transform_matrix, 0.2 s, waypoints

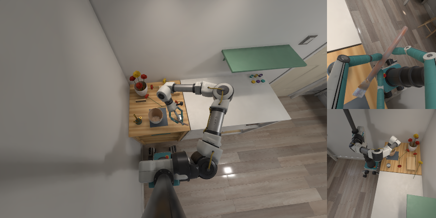R 335 -175 1010, -50 -47 -73, -70 71 3, 35, tips 0 -4 198, 26 16 199, -34 16 200. Base. Camera 71 -12 1853, 42 -3 -91, -8 -100 0
matrix: -0.507 -0.701 -0.501 0.335 -0.525 0.712 -0.465 -0.175 0.683 0.027 -0.730 1.010; gripper: 0.035; thumb: 0.000 -0.004 0.198; index: 0.026 0.016 0.199; middle: -0.034 0.016 0.200
base: 0.000 0.000 0.000

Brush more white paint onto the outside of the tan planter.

matrix: -0.460 -0.833 -0.306 0.332 -0.681 0.553 -0.480 -0.117 0.569 -0.013 -0.822 1.019; gripper: 0.037; thumb: 0.000 0.014 0.189; index: 0.024 0.000 0.197; middle: -0.036 0.006 0.199
